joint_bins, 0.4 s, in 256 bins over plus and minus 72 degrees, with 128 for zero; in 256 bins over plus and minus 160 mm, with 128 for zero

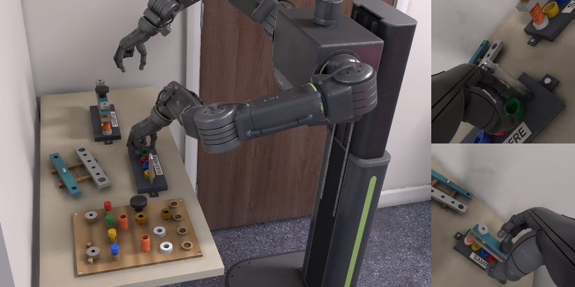R joints 127 75 -125 121 -110 61 -128, 494 -311 214, 0 0 -100, 100 0 0, 40, tips 13 13 104, 20 66 105, 5 66 105, -9 34 55, -18 32 50. L joints 75 -1 -101 85 38 -74 88, 494 -140 31, 0 0 -100, -99 17 0, 23, tips 12 -20 105, 20 -57 106, 5 -55 105, -9 -36 47, -18 -36 43. Torso joints 706. Base. Camera 666 1125 856, -25 -81 -53, -96 27 4

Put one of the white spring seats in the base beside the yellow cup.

128 128 129 128 128 128 128 128 128 128 128 128 128 128 128 128 128 128 128 128 128 128 128 155 143 118 153 148 131 139 113 128 133 128 128 121 127 128 120 129 128 128 131 128 129 132 127 128 128 128
